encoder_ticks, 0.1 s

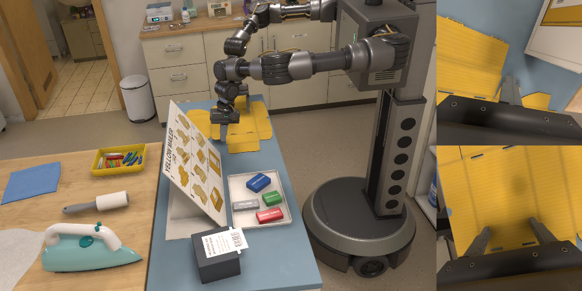R joints 90 18 -110 81 -50 13 -115, 578 -73 17, -1 37 -93, 100 2 0, 82. L joints 91 10 -107 64 -75 -3 64, 651 162 36, 17 10 -98, 97 14 18, 0. Torso joints 706. Base. Camera 602 1461 882, 5 -83 -56, -99 2 -11
3072,2257,791,2973,1478,2195,740,82,3084,2158,831,2773,1199,2014,2772,0,706,0,0,2048

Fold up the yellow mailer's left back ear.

3057,2253,784,2960,1489,2190,726,82,3112,2132,797,2771,1226,2060,2789,1,702,0,0,2048
